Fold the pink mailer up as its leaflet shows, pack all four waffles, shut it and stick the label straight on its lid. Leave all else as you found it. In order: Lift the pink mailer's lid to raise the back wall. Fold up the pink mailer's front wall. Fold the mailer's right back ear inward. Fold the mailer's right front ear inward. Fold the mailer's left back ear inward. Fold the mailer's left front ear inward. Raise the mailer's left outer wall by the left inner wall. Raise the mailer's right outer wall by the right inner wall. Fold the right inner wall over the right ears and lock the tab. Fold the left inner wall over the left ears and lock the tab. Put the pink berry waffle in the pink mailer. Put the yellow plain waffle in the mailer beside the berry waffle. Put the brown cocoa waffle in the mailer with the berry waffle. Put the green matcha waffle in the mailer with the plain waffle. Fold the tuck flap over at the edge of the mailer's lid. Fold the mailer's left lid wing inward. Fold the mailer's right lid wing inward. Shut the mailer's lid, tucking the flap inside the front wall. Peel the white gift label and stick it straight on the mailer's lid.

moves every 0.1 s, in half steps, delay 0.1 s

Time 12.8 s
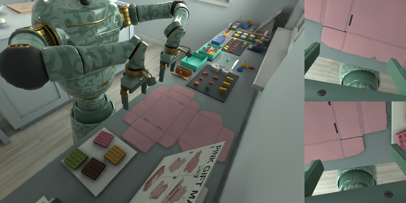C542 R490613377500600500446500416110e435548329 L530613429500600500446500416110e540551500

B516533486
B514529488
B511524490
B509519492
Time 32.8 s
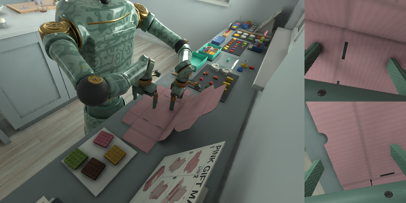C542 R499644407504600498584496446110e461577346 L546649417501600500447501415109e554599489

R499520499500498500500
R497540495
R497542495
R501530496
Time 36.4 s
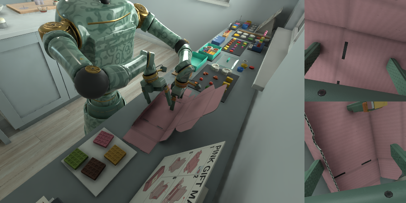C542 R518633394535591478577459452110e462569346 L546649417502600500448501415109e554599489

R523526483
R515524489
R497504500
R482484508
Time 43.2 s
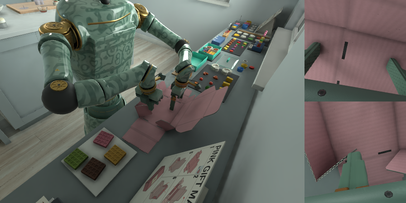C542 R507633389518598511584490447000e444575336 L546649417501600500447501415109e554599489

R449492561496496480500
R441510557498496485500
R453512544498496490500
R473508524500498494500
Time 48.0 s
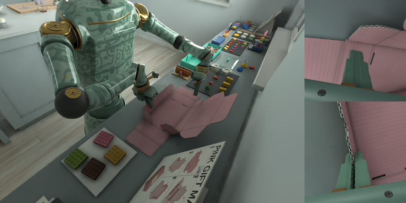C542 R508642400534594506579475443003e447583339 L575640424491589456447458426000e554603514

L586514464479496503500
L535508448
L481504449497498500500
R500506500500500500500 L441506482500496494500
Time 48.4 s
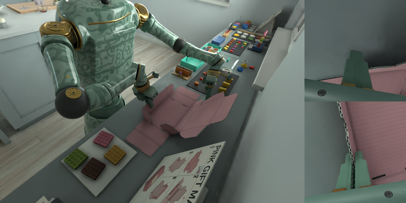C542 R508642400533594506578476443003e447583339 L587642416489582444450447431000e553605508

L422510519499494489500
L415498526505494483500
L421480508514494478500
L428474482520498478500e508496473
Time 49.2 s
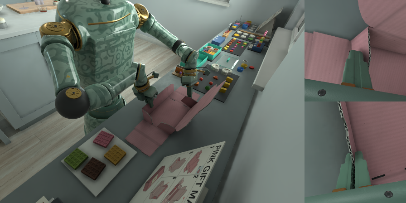C542 R508642400533594505578475443003e448583339 L560637410516590459443475422000e552607506

L490520445516500490500
L487504499514502499500
R499506501 L479482557513502509500
L464488586515502513500
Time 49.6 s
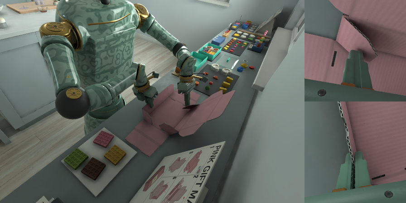C542 R508642400533594505578476443003e448583339 L557639405519594471442487420000e552605491

L453502589515504513500
L472510592513504512500
L503508596512502511500
L523508598510500509500e500488585
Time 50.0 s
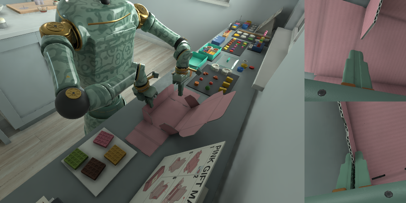C542 R508642400534594505578475443003e448583339 L551639424511597479442489420000e555602504

L526506595509500505500
L497506591
L461506580503500500500
L436506569503500497500
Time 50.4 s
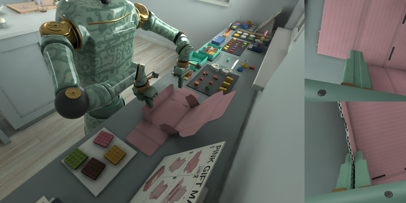C542 R508642400534594506578475443003e447583339 L552641444508598483442491419000e554599522

L427506556503500497500
L434504508501500499500
L451504462
L491506441499500501500e505528437
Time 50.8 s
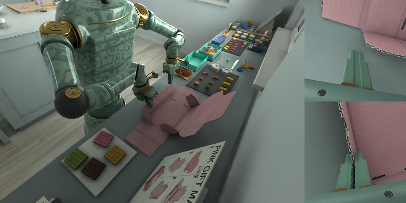C542 R508642400534594505578475443003e447583339 L538642450510598484442493419000e552598530

L528508442497500503500
L541500445498500506500
L537494440499500507500
L523496432498500509500
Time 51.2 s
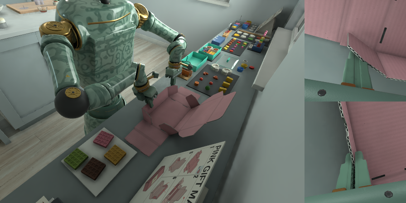C542 R508642400534594505578475442003e447583339 L543641438508598483442490419000e553602518

L506498430498500511500
L482500433499500510500
L461504441501502511500
L444508458501502511500e490516451
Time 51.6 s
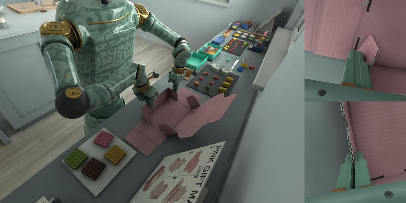C542 R508642400534594505577476442003e448583339 L541640424500598482442486420000e555602505

L445506475501500508500e488516468
R499506501 L492494491500500506500
L547478499502500504500
L565456504503500500500
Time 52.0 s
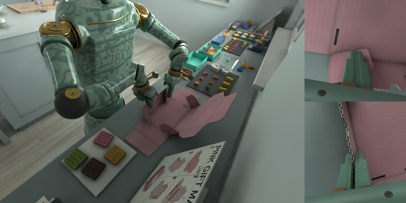C542 R508642400534594506578475442003e447583339 L536640419494598484442483420000e553604498

L560440510505500497500
L553438528508500494500
L554446545510500495500
L556468557510500498500e514468542
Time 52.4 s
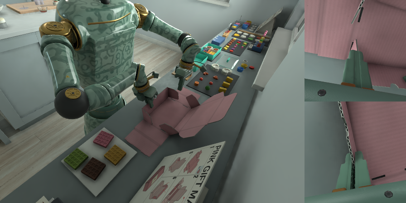C542 R508642400534594506578475443003e447583339 L549628424497599488442488419000e558593499

L555488565510502501500e506486548
L549498559508502499500
L538500544507500498500
L521500524
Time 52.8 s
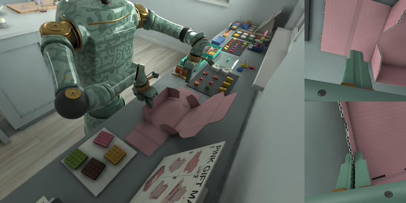C542 R508642400534594506578475443003e447583339 L560625436497600494442493419000e560588509

hold
hold
hold
hold
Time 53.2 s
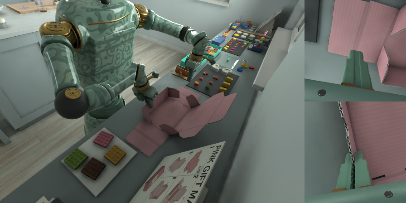C542 R508642400534594506578475443003e447583339 L562625438497600495442495419000e560588511

hold
L499500501
hold
hold
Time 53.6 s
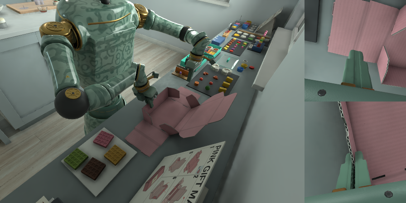C542 R508642400534594506578475443003e447583339 L562625438497600495442495419000e560587511

hold
R497498500504498498500 L512498513496500504536
R497488497508498494500 L526498528489502509500
R496480496511500491500 L538502539484502512500
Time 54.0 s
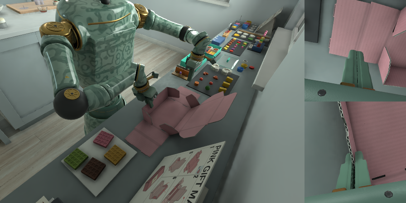C542 R508642400535593507578476443003e447583339 L563625440495600493442492419015e560588513

R494478498512500492500 L538506539480502514500
R496478496512500492500 L526514528477502517500
R497480495509500492500 L514522515477502517500e478534537
R497488497505500494500 L504524504481500513500
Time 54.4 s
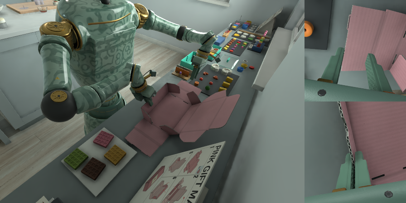C542 R507638399540590515577476441003e440583336 L570628447483596478442473423036e557591525

L499524499485500511500
L494534495484500512500
L489544488480498514500
L481534476478498516500
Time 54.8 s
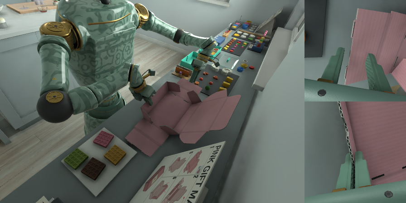C542 R507637399542590516576475441003e437583335 L569634446474591466445458428036e553598528

R500502500 L477516469481500513500
R502512504496500504500 L482504478488500508500
R503524508489500509500
R506530511487500512500
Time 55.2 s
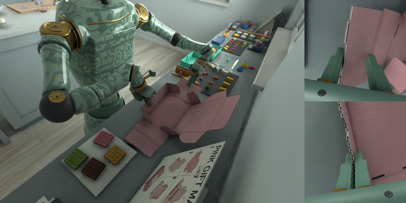C542 R507639399539591513577476441003e439583335 L566638441467584456450445433036e550604529

R505528507485500511500 L499496499
R502516504491500508500 L492478491
R499508501 L486458482
L480450474
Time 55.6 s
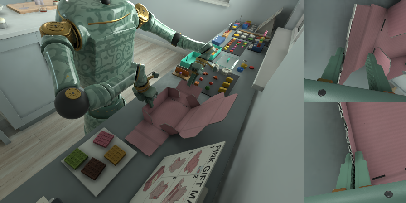C542 R508642400534594506578475443003e447583339 L565635440468584456449445433036e550603528

L475448468
L471454461
L466460457
L464466453e512498457
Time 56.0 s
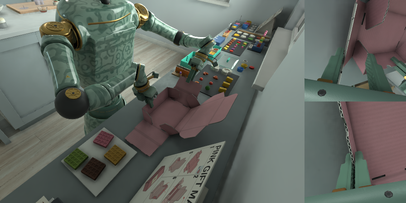C542 R508642400534594505578475443003e447583339 L559625433468584456449446433036e554599524

L463470448e508500451
L458478444e507500447
L457484443e505502449
L457492446499500501500e501508450
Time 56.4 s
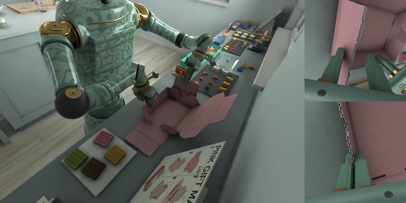C542 R508642400534594505578475443003e447583339 L551619422468584456449446433036e556599514

L463500451497500503500
L468512458496500504500
L474520466495500503500
L478528470
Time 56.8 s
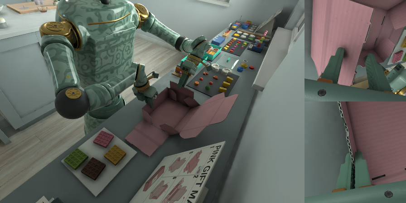C542 R508643400534594505578475443003e447583339 L544620412466583455450444434036e555601505

L486528480
L502502504
L523474531
L545466558504500498500
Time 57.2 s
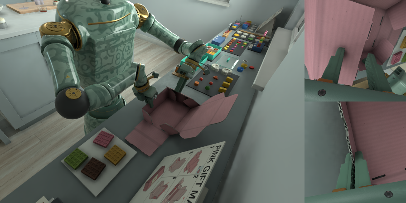C542 R508643400534594505578475443003e448583339 L542622410466582454450443435036e554604502

L559470576508500494500e516464554
L557464580516504485500e518450546
L544462571523510477500
L510472546515526468500
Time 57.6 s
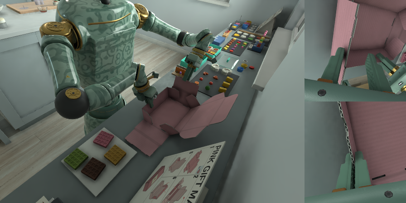C542 R508643400534594505578475443003e447583339 L553615425471588461445452431036e557596512

L477488523505544461500
L458502508499554462500
L454508504495556463500
L452508503495556463500e495520488
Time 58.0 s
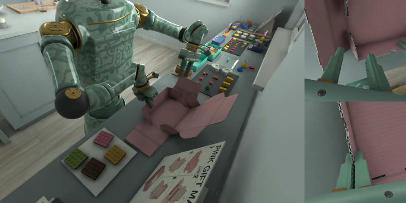C542 R508643400534594505578475443003e447583339 L548613430486595471416473453036e559590513

L452510503495556463500e493522483
L452512500494556465500e492524485
L453518499494558468500e490528484
L456526493497560470500e486538480
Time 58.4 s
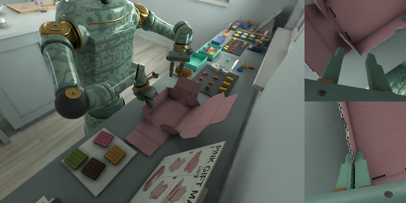C542 R508643400534594505578475443003e447583339 L538615430499595469400497493036e558594510

L458536487498560475500e480546474
L461540484500562476500e474552475
L464542484499560477500
L469538483499552480500
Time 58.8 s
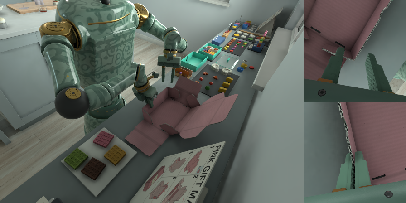C542 R508643400534594505578475443003e447583339 L529623427504595468409516537036e554604505

L477528487500540484500
L485514492499522492500
L494506498500508497500
hold
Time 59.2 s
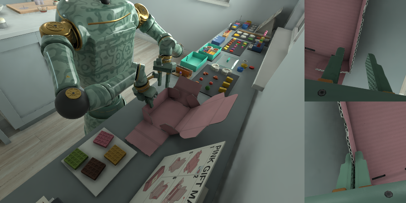C542 R508643400534594505578475443003e447583339 L525628425504594466423524558036e549611502

hold
L500508497
L498520493
L498534490e474534499
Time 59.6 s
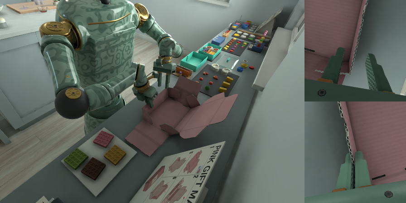C542 R508643400534594505578475443003e447583339 L525630425505594467423524558036e549612502

L500544484e466542499
L502546483e465542501
L503544484
L501528490
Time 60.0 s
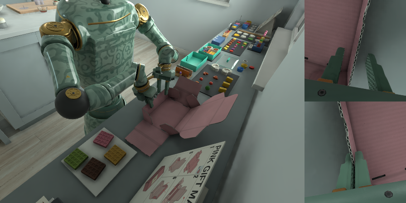C542 R508643400534594505578475443003e447583339 L525639421504594467422524558036e542619501

hold
hold
hold
R499506501501498501533 L500500500500500500464
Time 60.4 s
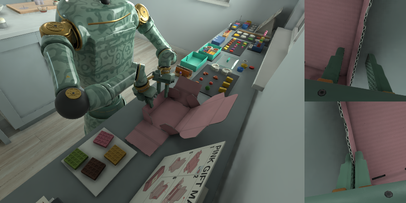C542 R508643400534594505578475443003e447583339 L525641420504594467423524558036e540622502

hold
R500504500500500500500
hold
R494488500
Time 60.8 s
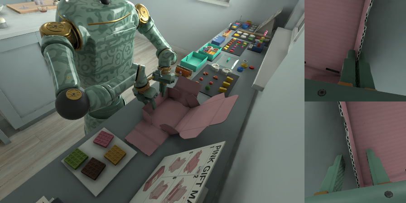C542 R508644400533594505578475443036e447584339 L525641420504594467423524558003e540622502

R489470501
R481448491501504501500 L499502501
R473424479504514504500 L499506501
R471424461507530507500 L500508500
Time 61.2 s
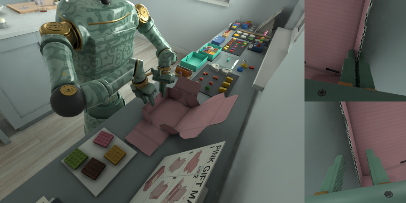C542 R505636399533594505577476441036e446580338 L525641420505594466423525558003e540622502

R479446439511550512500 L500510500
R486466426514562515500
R488474420515566516500
R488480420515566516500
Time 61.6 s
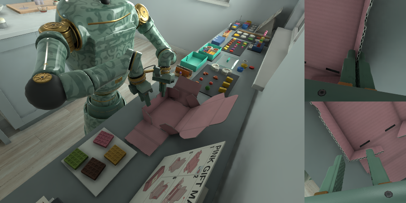C542 R501625388528596502556486419036e438569333 L525641420505594466423525558003e540622502

R488486423518564516500
R490492424521562516500 L501506501499498504500
R490498424522562514500 L503502503493498507500
R490500427522562514500 L503498505488500511500
